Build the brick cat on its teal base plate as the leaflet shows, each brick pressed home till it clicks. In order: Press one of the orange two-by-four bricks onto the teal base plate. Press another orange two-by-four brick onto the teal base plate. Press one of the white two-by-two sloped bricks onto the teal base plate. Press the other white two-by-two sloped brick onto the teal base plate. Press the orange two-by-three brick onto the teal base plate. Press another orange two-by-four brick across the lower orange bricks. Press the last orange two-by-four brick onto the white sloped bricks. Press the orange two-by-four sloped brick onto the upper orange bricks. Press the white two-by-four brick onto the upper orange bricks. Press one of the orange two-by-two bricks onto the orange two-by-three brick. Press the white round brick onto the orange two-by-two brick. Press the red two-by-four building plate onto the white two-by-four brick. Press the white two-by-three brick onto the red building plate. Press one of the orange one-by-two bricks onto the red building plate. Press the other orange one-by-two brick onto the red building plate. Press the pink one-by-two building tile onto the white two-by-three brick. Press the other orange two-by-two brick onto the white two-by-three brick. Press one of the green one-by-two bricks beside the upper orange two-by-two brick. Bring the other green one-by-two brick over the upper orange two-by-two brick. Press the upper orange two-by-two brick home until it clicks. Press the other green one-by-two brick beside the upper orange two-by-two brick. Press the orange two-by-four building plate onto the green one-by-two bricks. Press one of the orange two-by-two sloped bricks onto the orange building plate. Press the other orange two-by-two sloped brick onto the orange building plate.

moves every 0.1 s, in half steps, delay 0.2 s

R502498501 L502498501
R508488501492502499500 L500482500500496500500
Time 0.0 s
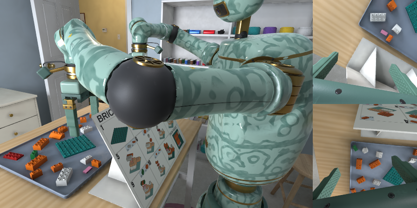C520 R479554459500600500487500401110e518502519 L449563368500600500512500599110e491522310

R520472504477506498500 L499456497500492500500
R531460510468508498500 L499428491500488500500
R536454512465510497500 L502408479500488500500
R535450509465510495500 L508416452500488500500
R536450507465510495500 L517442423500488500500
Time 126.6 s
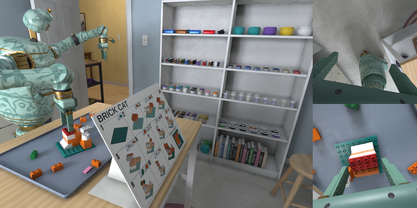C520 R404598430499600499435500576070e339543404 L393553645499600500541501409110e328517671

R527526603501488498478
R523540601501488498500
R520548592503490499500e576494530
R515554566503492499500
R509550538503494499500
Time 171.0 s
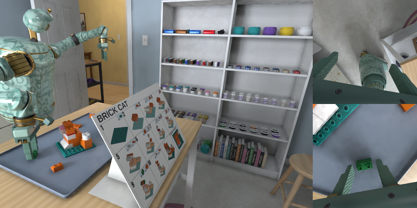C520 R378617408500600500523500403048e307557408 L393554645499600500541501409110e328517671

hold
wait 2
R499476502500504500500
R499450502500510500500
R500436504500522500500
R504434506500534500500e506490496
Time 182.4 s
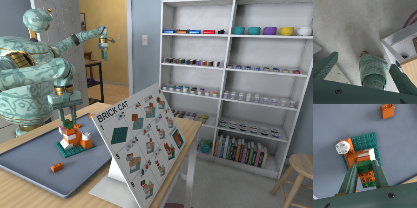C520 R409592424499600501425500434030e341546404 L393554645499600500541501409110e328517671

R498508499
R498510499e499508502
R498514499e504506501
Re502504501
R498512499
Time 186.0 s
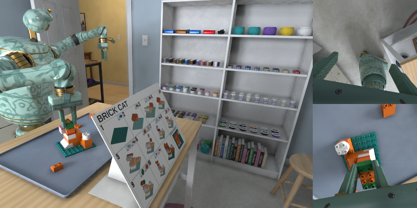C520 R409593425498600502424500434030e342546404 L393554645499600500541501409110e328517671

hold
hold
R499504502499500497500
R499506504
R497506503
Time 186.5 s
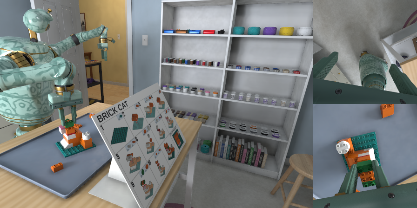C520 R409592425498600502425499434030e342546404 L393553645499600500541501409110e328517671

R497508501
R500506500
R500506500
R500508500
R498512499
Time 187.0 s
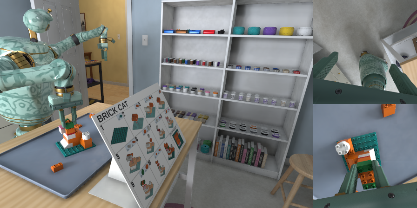C520 R409593425499600501425500434030e341546404 L393553645499600500541501409110e328517671

R498516499
R498518499
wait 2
R498514499
R498510499
R498508499
hold
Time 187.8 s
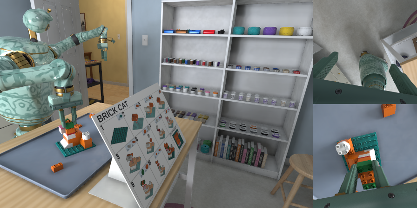C520 R409593425499600501424500434030e341546404 L393554645499600500541501409110e328517671

hold
R498498499
R498488499
R500486500
R499492502
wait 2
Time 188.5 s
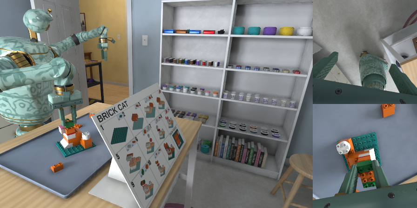C520 R409592425499600501424500434030e341546404 L393554645499600500541501409110e328517671

hold
hold
R497504501
R497506501498500499500
R497508501
R497508501
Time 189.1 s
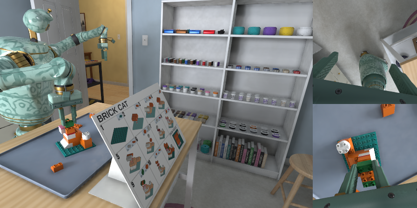C520 R409592426499600501425500434030e341546404 L393553645499600500541501409110e328517671

R497512501
R497514501
R497518501
R497522501
R497526501
hold
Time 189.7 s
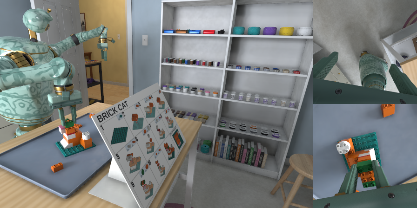C520 R409592426500600501424501435031e341546404 L393553645499600500541501409110e328517671

R496528499
R496526499e499508502
R496522499e501512503
R497518501e500506500
hold
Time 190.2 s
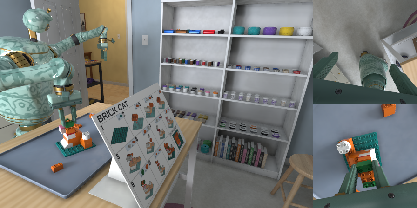C520 R409592426501600501424501435031e341547404 L393554645499600500541500409110e328517671

hold
hold
R498506499
R500494500
R502480501
R500468500
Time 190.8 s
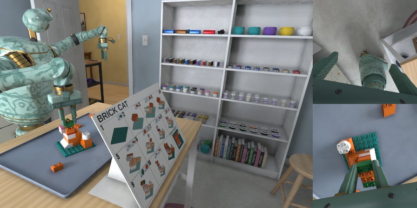C520 R409592426500600501424501435031e341547404 L393554645499600500541501409110e328517671

R497474503
R493486506
R488494515
R481498521
R481502521
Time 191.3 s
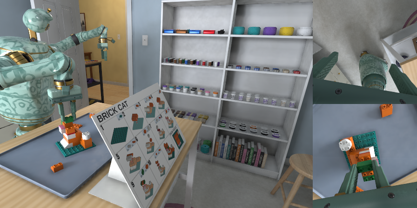C520 R409587426499600501425500434030e342546405 L393553645499600500541501409110e328517671

R485504516
R493506508
R497508503
R498506499
R498504499
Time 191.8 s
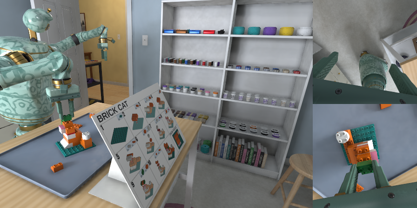C520 R405588431499600500425500434030e340547404 L393553645499600500541501409110e328517671

hold
R500502500500500500510
R500502500500500500508
hold
hold
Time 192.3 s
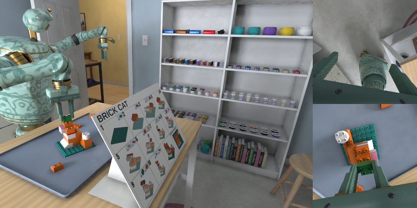C520 R405589431499600500425500434035e340547404 L393553645499600500541501409110e328517671

hold
R501496496501502498500
R504494495499502497500
hold
hold
hold
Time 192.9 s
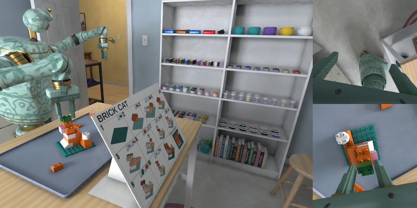C520 R405588430500600501424500435038e340547404 L393553645499600500541501409110e328517671

R498500499500500500462
hold
hold
hold
R501496498
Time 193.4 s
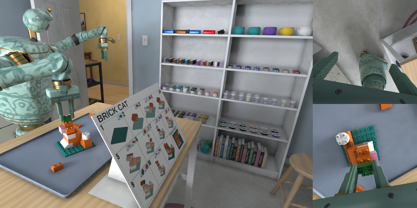C520 R405588430500600500424500435030e340547404 L393553645499600500541501409110e328517671

R501490498
R505488493
R513492484
R518498477
R519500478
R515506482
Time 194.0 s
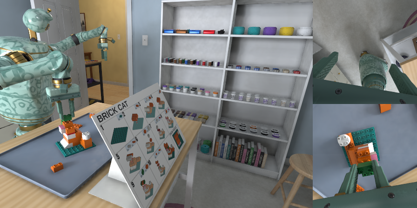C520 R407587428500600500424500435030e341546404 L393553645499600500541501409110e328517671

R505514491
R501520498
R497520501
R498516499
hold
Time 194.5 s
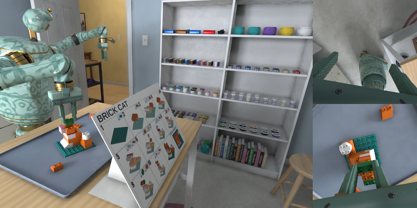C520 R410589425500600500424500435030e342546404 L393554645499600500541501409110e328517671

hold
hold
R497500503
R495504507
R496506505
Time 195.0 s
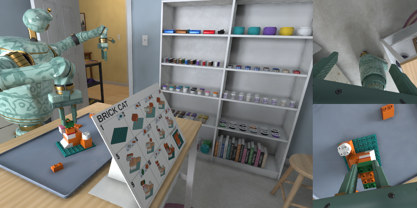C520 R410591425500600500424500435030e342546404 L393554645499600500541501409110e328517671

R497504501
R498504499
R500506500
R500508500
R500510500
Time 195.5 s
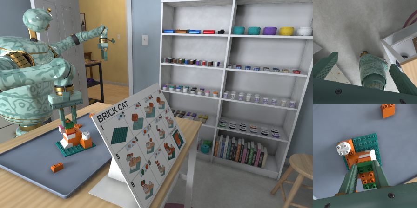C520 R409593425500600500424500435030e341546404 L393554645499600500541501409110e328517671

R500512500
R500510500
hold
hold
R498506499
R498502499
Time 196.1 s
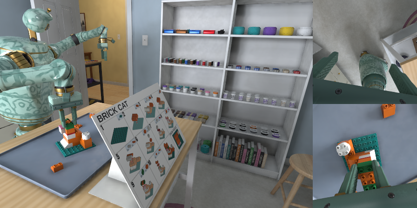C520 R409594425500600500424500435030e341546404 L393553645499600500541501409110e328517671

hold
hold
R500502500500500500510
R500502500500500500507
hold
hold
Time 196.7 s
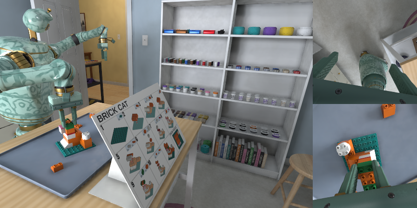C520 R409594425500600500424500435030e341546404 L393554645499600500541501409110e328517671

R497494501
R497478507500496500500
R495460513500490500500
R492460520500478500500e507500503
R489472528500466500500
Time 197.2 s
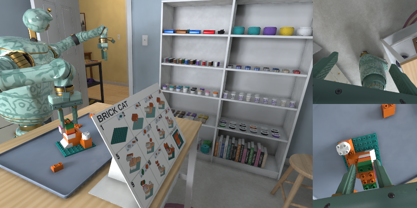C520 R409592426500600500425500434037e341546404 L393553645499600500541501409110e328517671

R489484534500460500500
R487492538499460502536
R487498540499460502500
R487504540500460500500
R487506540502462501500
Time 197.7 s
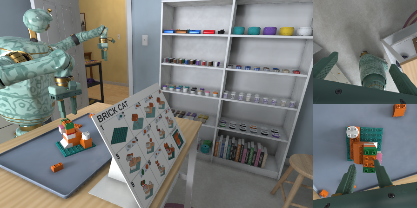C520 R407586433501600500447500415052e343545405 L393553645499600500541501409110e328517671

R485506539502462501500
R485506537500460500500
R487506538500460500500
R487506538500460500500
R487506540502460501500
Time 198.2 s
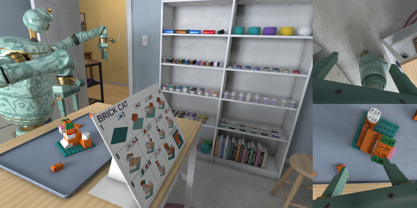C520 R403587444501600500480500402073e344544405 L393554645499600500541501409110e328517671

R485506539502460501500
R487506538500462500500
R487506540500462500500
R487506540500460500500
R487506538502460501500
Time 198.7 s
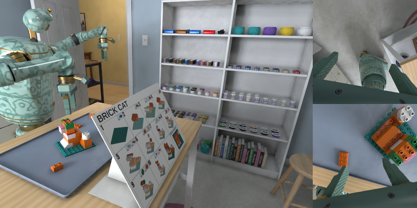C520 R400589454501600500516500401073e348542406 L393553645499600500541501409110e328517671

R487506538502460501500
R485508537500460500500
R485512537500462500500
R486516535500462500500
R490522532501460503500e525488508
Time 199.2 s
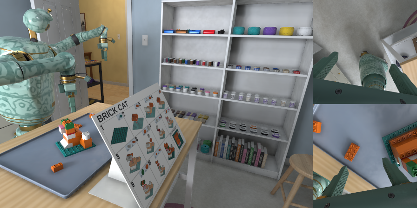C520 R397591464501600500551500414073e353540407 L393554645499600500541501409110e328517671

R491528529502460501500e524490509
R493532523500460500500e520492508
R494536515500460500500e513500505
R497538507500460500500e508502501
R497540503502462501500
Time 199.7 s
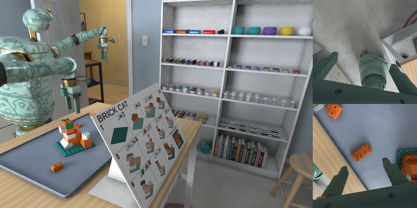C520 R394597472500600500578500437073e360538410 L393554645499600500541501409110e328517671

R497540501502462501500
R500542500500466500500
R500540500500474500500
R498524499500486500500
hold
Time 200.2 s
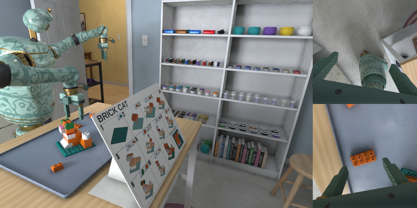C520 R394608474499600500595500468073e362539411 L393554645499600500541501409110e328517671

R498500499501500498500
hold
hold
R497516501
R493530502
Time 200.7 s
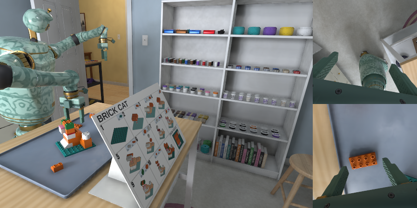C520 R394611473500600500597500474073e363540411 L393553645499600500541501409110e328517671

R495534502
R497526501
R497514501
hold
hold
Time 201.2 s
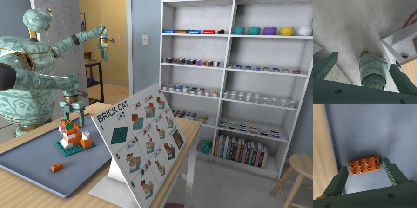C520 R393618474500600500596500474073e364541412 L393554645499600500541501409110e328517671

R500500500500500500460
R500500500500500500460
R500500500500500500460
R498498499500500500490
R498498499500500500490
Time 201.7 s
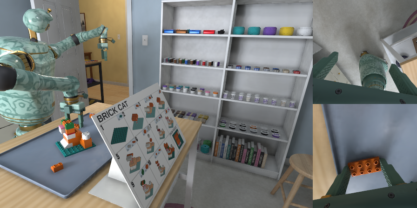C520 R393618474500600500597500474063e365541412 L393554645499600500541501409110e328517671

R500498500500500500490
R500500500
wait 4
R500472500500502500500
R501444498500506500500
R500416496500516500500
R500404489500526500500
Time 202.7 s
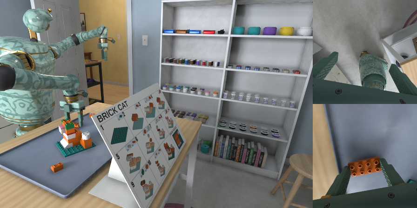C520 R393615474500600500596500473063e364541412 L393554645499600500541501409110e328517671

R509408465500530500500
R518422438499530502500
R523444414499530502500
R527460403497532501500
R529470398497532501500
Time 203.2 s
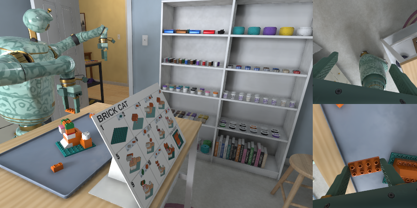C520 R395595467500600501589500454063e354540407 L393554645499600500541501409110e328517671

R529472398498530499500
R528480399498530499500
R526488407498530499500e479512498
R518506432497522501500e487512499
R512520458497514501500
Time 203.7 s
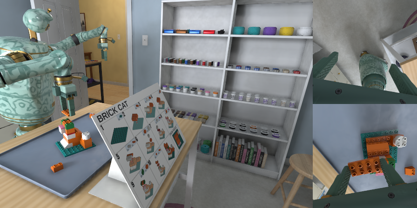C520 R402587441500600501573501432063e342545404 L393554645499600500541501409110e328517671

R505518481
R501508492
hold
hold
R500502500
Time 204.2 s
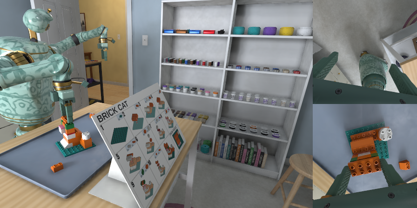C520 R405589431500600500565500424063e340546404 L393554645499600500541501409110e328517671

R499504497
R497504497
R497504497
R496504499
R496506499
R498514499
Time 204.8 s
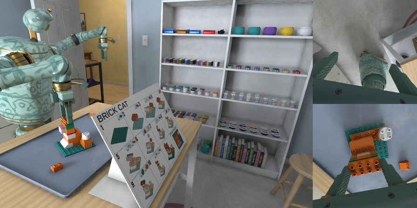C520 R405590431500600500565500424063e339547404 L393554645499600500541501409110e328517671

R500522500
R500528500
R498532499
hold
R498524499
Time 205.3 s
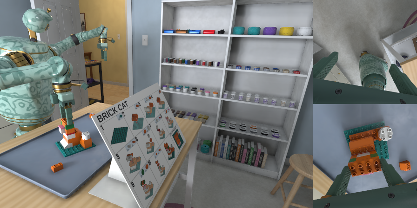C520 R405592431500600500565499424063e339547404 L393553645499600500541501409110e328517671

R498514499
R498504499
R498502499
hold
hold
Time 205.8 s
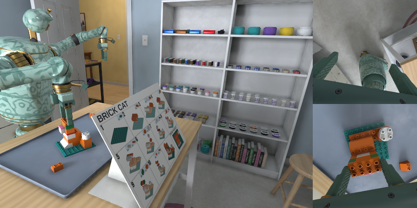C520 R405592431500600500565499424063e339547404 L393554645499600500541501409110e328517671

hold
R500502500502500501510
R500502500502500501507
hold
hold
R497494501
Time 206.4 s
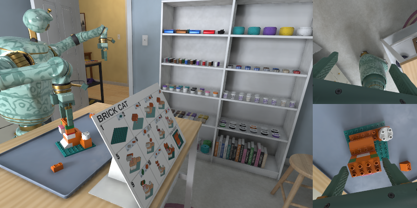C520 R405592431500600500565500424070e339547404 L393553645499600500541501409110e328517671

R498472506500496500500
R499452514500492500500
R500458549500482500500
R501484584499472502500
R502514604499468502500
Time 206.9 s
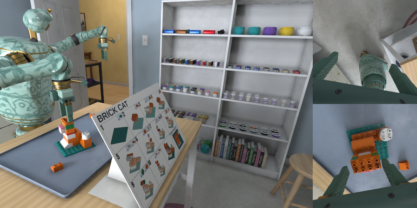C520 R405589431500600500566500425070e340546404 L393553645499600500541501409110e328517671

R501534608500468500470
R500542610503468499500
R498544609502468501500e575470527
R499544611502468501500e584468537
R499544611503466499500e587472547
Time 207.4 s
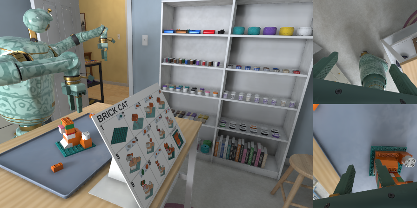C520 R405590457500600499584500446040e354540407 L393553645499600501541501409110e328517671

R499546611503466499500e588482554
R500544610504468500500e589490565
R498544609504468500500
R498544604503468499500
R499542585503472499500
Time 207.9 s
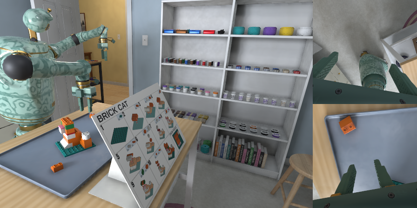C520 R406602485500600499596500473040e378533421 L393553645499600501541501409110e328517671

R499536562502478501500
R500522534
R499508513503496499500
hold
hold
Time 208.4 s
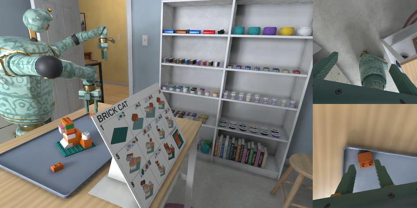C520 R406611504499600499600501494040e393536437 L393554645499600500541501409110e328517671

R501512496
R504524495
R504526495
R501520498
R498510499
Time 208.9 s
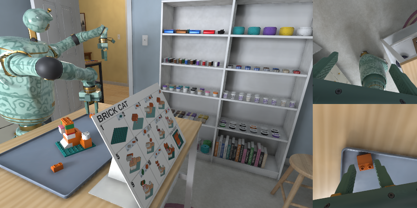C520 R407614504500600500600500494040e393537437 L393554645499600500541501409110e328517671

R497504501
hold
R500500500500500500460
hold
hold
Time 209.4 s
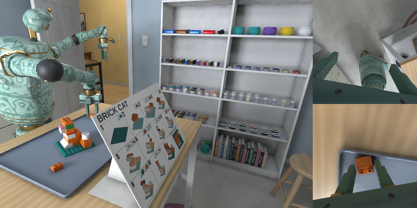C520 R407617504500600500600500494040e393539437 L393554645499600500541501409110e328517671

hold
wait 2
R498482489500506500500
R499468476500514500500
R498466467500524500500
R497472464500532500500
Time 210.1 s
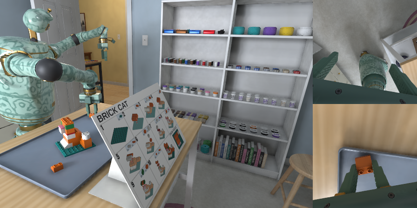C520 R407616503500600500600500492030e392539436 L393554645499600500541501409110e328517671

R497476464500538500500
R497478463500540500500
R498480461498540499500
R496482460497538501500
R496482462499538502500
